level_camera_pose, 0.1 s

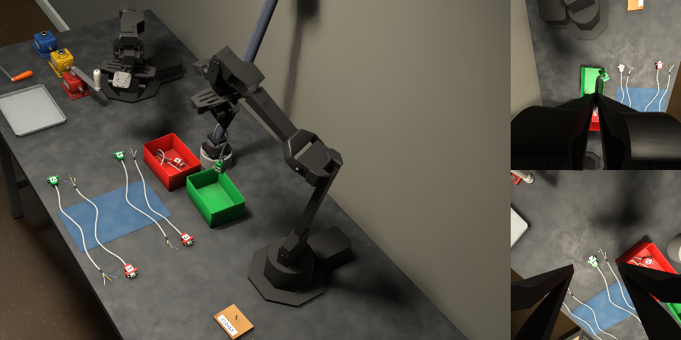R -260 1288 1600, -5 100 3, 100 6 -7, 53. L 20 1116 1294, 7 100 2, -85 7 -52, 3. Camera 1495, 6 70 71, 100 -9 0
R435822650495600503600506493053 L505779574507600502415507448003

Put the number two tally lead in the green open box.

L510779574507600502414508450000
